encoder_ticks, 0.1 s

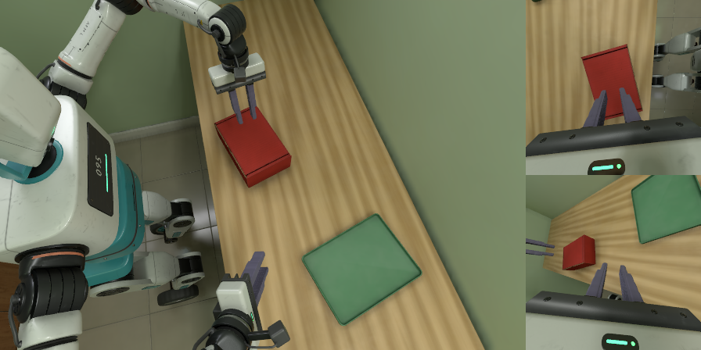R joints 126 89 -110 117 -61 66 37, 434 -281 1037, 38 58 -72, -3 -77 -64, 30. L joints 123 30 -111 84 -56 82 -35, 502 121 1039, 2 -18 -98, -99 -12 0, 30. Torso joints 313. Base. Camera 440 -364 1685, 8 41 -91, 96 -27 -3
3483,3064,800,3376,1357,2794,2463,30,3445,2392,789,3006,1409,2980,1654,30,313,0,0,2048

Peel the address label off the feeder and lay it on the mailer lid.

3494,3249,818,3421,1308,2801,2479,30,3471,2472,772,3069,1393,2982,1693,30,312,0,0,2048
